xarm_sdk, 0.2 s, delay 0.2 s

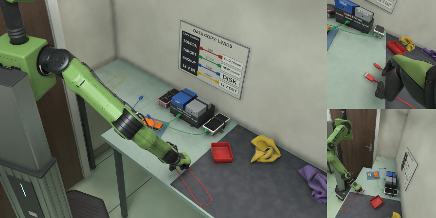R 197 -599 22, 4 16 -99, 81 -59 -6, 10, tips 18 29 106, 18 64 107, 6 43 74, -10 40 66. Base. Camera -841 -924 1305, 71 27 -65, 37 -93 1
arm.set_servo_cartesian([196.9, -599.3, 21.9, -176.5, -8.6, 53.5])
arm.set_gripper_position(90)
arm.move_thumb(18.0, 28.8, 106.2)
arm.move_index(17.9, 64.4, 107.4)
arm.move_middle(5.8, 43.5, 74.0)
arm.move_ring(-10.2, 40.1, 65.7)
base.move(0.0, 0.0, 0.0)

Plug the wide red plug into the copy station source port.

arm.set_servo_cartesian([198.8, -595.4, 17.4, -177.0, -8.3, 53.1])
arm.set_gripper_position(94)
arm.move_thumb(18.3, 28.6, 106.2)
arm.move_index(17.8, 64.5, 107.4)
arm.move_middle(6.2, 43.1, 73.5)
arm.move_ring(-10.2, 40.4, 65.6)
